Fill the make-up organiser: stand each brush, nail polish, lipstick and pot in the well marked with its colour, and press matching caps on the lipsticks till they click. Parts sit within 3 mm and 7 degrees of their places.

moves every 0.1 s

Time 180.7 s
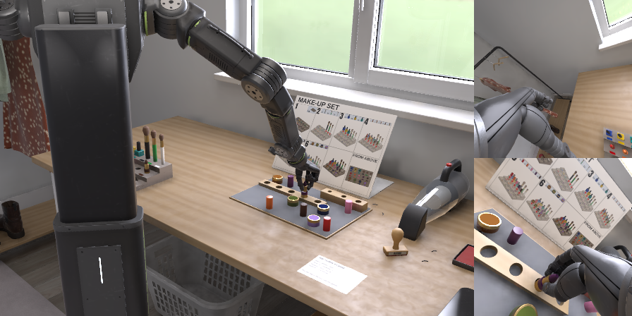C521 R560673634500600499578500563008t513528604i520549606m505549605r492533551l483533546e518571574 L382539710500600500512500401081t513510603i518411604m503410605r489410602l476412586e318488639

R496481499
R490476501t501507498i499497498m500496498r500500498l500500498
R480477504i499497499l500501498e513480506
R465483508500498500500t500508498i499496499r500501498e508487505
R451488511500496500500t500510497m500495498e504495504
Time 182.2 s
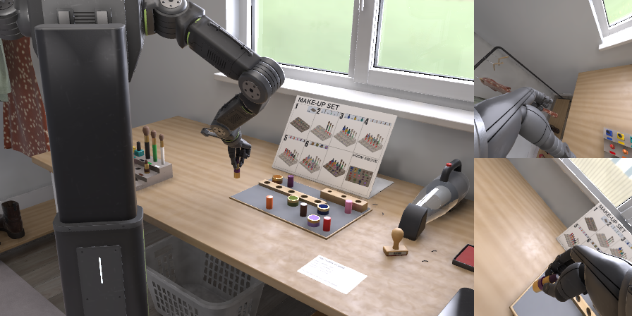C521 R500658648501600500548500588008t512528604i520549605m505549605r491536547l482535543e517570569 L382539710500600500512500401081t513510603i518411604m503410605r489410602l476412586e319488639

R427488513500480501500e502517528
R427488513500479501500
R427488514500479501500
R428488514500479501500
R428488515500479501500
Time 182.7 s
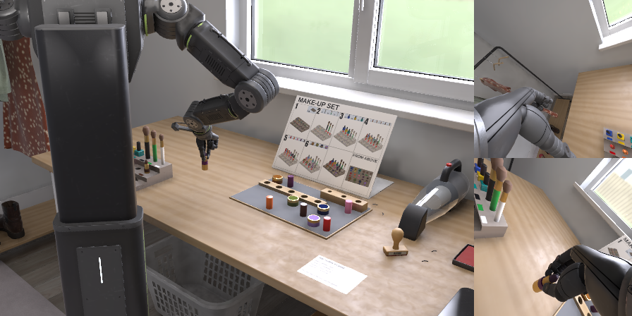C521 R476653653501600500526500597008t512528604i520549605m505549605r491536547l482535543e514578576 L382539710500600500512500401081t513510603i518411604m503410605r489410602l476412586e319488639

R428487516500479501500
R428488518500480500500e481532539
R428489519500480500500
R428490522500481500500
R429491524500482501500
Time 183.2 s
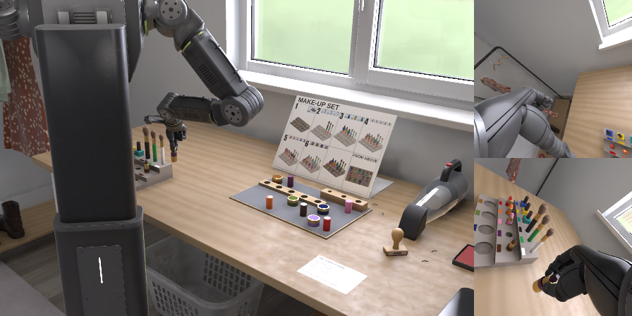C521 R449648660501600500500500600008t512528604i520549605m505549605r491536547l482535543e505592587 L382539710500600500512500401081t513510603i518411604m503410605r489410602l476412586e319488639

R430494527500483501500
R432497530500484501500
R434501535500485501500
R438507539500487501500
R446515542500491501500e459513552
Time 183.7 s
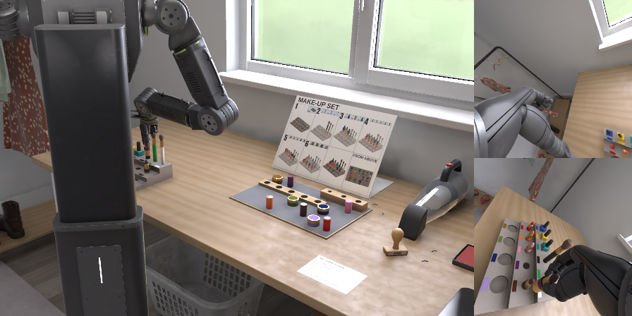C521 R421648674500600500479500598008t512528604i520549605m505549605r491536547l482535543e488603603 L382539710500600500512500401081t513510603i518411604m503410605r489410602l476412586e319488639

R456522541
R470529533
R481534523500499500500
R491536513
R496534506
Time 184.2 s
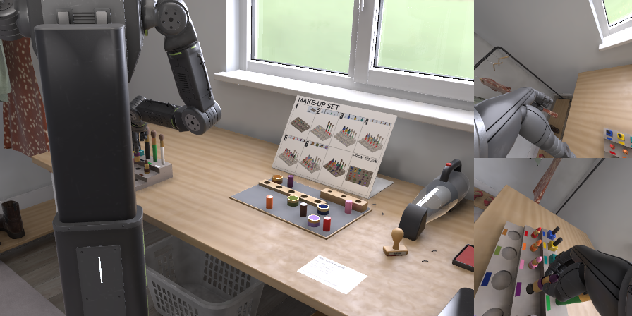C521 R411659686500600500475500597008t512528604i520549605m505549605r491536547l482535543e475606613 L382539710500600500512500401081t513510603i518411604m503410605r489410602l476412586e319488639

R499525501
R499515499
hold
Rt501507498i500497499m500496498r500501500
hold
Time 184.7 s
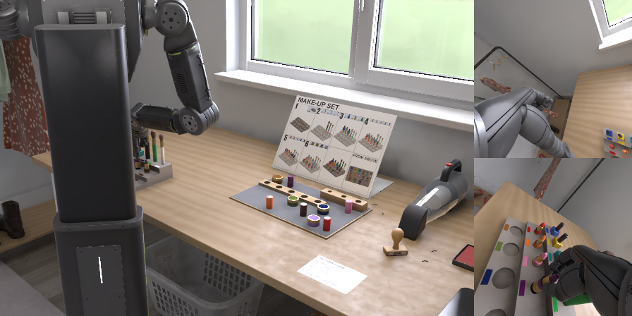C521 R411664686500600500475500597009t512528604i520549605m506549605r492536547l482535543e473607613 L382539710500600500512500401081t513510603i518411604m503410605r489410602l476412586e319488639

Rr500500501l500500501
hold
hold
R500501498
R501501499
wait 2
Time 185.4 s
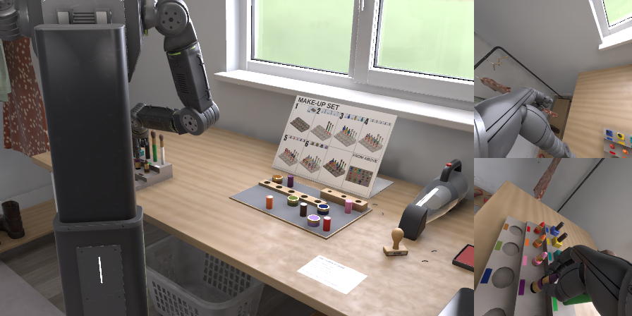C521 R412664686500600500475500597009t512528604i520549605m506549605r492536548l482535544e473607613 L382539710500600500512500401081t513510603i518411604m503410605r489410602l476412586e319488639

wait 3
R498501498
hold
R498503498
R499505498
R499507498
R499508498
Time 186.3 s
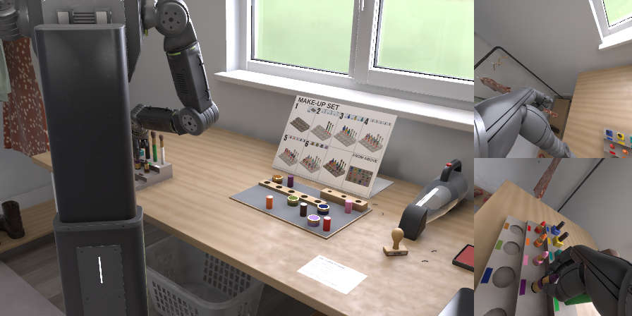C521 R411665686500600500475500597009t512528604i520549605m506549605r492536548l482535544e473607613 L382539710500600500512500401081t513510603i518411604m503410605r489410602l476412586e319488639

R499508498
R499508498
R499508498
R499508499
R499508499
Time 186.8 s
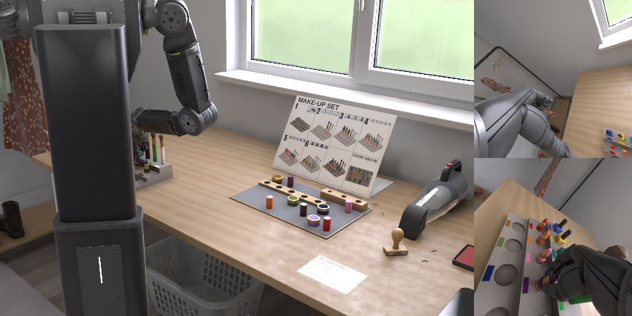C521 R411668686500600500475500597009t512528604i520549605m506549605r492536548l482535544e472607613 L382539710500600500512500401081t513510603i518411604m503410605r489410602l476412586e319488639

R499507499t502508498
hold
hold
hold
hold
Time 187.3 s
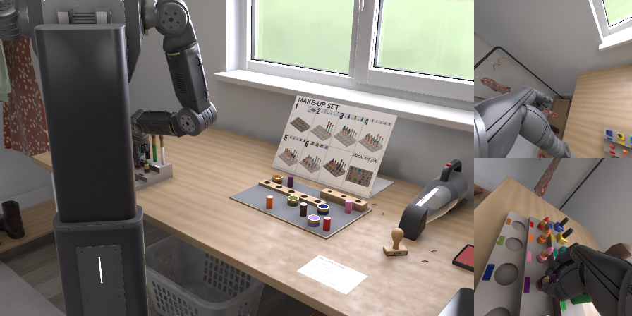C521 R411670686500600500476500597009t513528604i520549605m506549605r492536548l482535544e471607613 L382539710500600500512500401081t513510603i518411604m503410605r489410602l476412586e319488639

R499502498t500504499i500498499m500498499
Rt499500500i500499500m500499500
Rt500499500i500501500m500501500
Rt500498500i500502500m500502500
Rt500498500i500503500m500503500
Rt500497500i500503500m500503500
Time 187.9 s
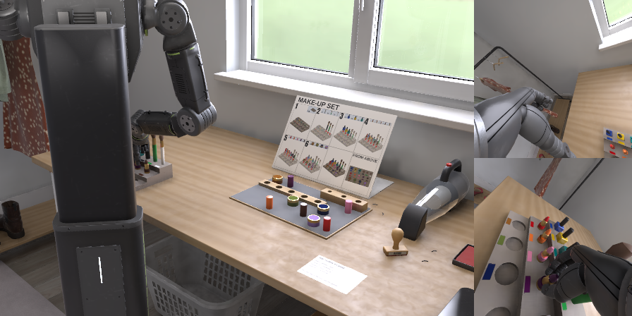C521 R411670686500600500476500597014t513525605i521552605m506552605r492536548l482535544e471607613 L382539710500600500512500401081t513510603i518411604m503410605r489410602l476412586e319488639

Rt500494500i500508500m500508500r500500501l500500501
Rr500500503l501498503
Ri499505500r500500504
Rl500499502
R499500499t500499500i499501500m500501500r500498503l500500501
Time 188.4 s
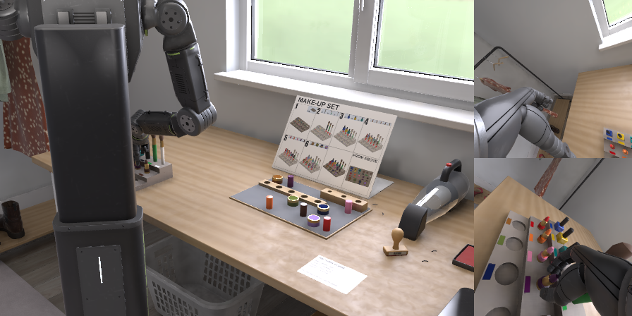C521 R411670686500600500476500597027t513520605i520559605m506559605r492535552l482533547e471607613 L382539710500600500512500401081t513510603i518411604m503410605r489410602l476412586e319488639

R499493499t500493500i500507500m500506500r500498503l500500501
R499484499t500488500i500512500m500511500r500499503l500500501
R499472499i500510500l500500501
R500462499l500500501
R500451499l500500501e515493513
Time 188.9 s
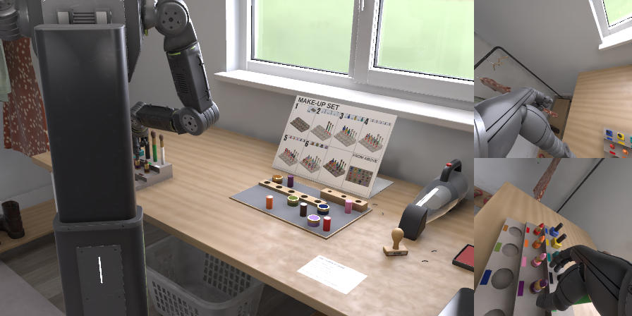C521 R412661686500600500476500597050t513508605i520571605m506570605r492534555l482533548e473607613 L382539710500600500512500401081t513510603i518411604m503410605r489410602l476412586e319488639

R499442499l500500501e515492516
R498441498l501500501
R500446497
R507457494l501500501
R516468489499501500500l500500501
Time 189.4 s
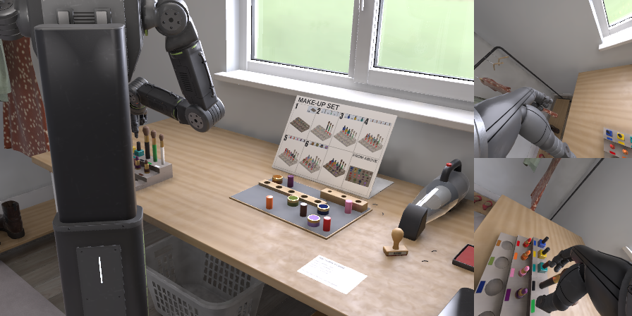C521 R412642686500600500476500597050t513507605i520571605m506570605r492534555l482533549e477605616 L382539710500600500512500401081t513510603i518411604m503410605r489410602l476412586e319488639

R531480481499502500500
R543489475500504500500
R555496470500506499500
R561501467500507499500
R564505465500508499500
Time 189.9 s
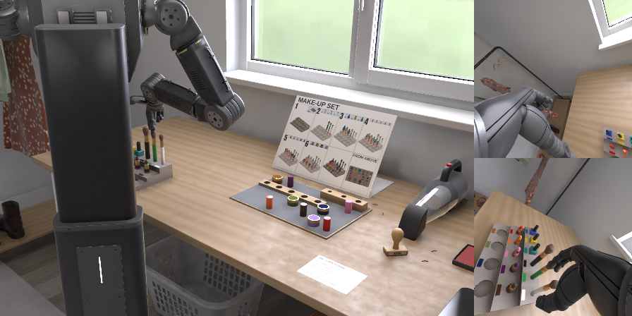C521 R431637676499600500482500598050t513507605i520571605m506570605r492534555l482533550e492601607 L382539710500600500512500401081t513510603i518411604m503410605r489410602l476412586e319488639

R565507464500508499500e559461466
R565509464500509499500
R566510464500510499500
R565512464500510499500
R565512464500510499500
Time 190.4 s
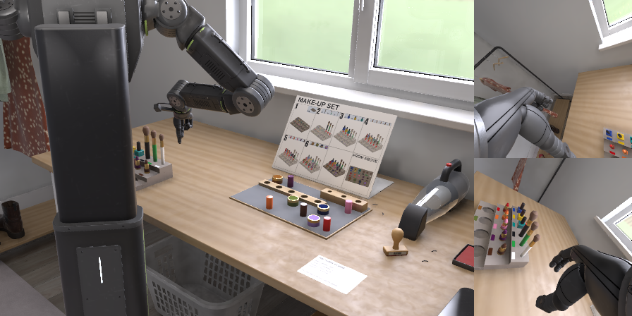C521 R457640663499600500494500600050t513507605i520571605m506570605r492534555l482533550e512585590 L382539710500600500512500401081t513510603i518411604m503410605r489410602l476412586e319488639

R565513464500510499500
R564514463500511499500
R564515463500511499500
R564516462500511499500e515455475
R565516462500511499500
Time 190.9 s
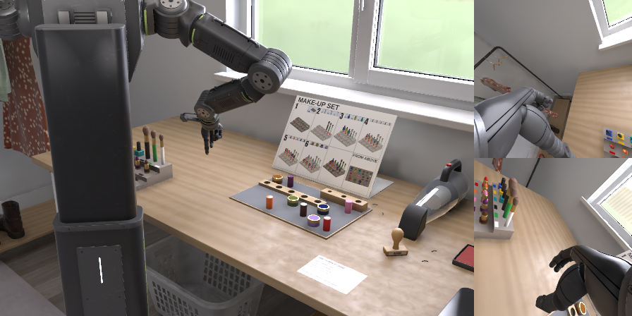C521 R479644651499600500507500600050t513507605i520571605m506570605r492534555l482533550e522565576 L382539710500600500512500401081t513510603i518411604m503410605r489410602l476412586e319488639

R564516462500512499500e496474462
R564517461500512499500e471497441
R564517460500512499500e453513434
R565517458500512499500e448518440
R564517457501512499500e457516459
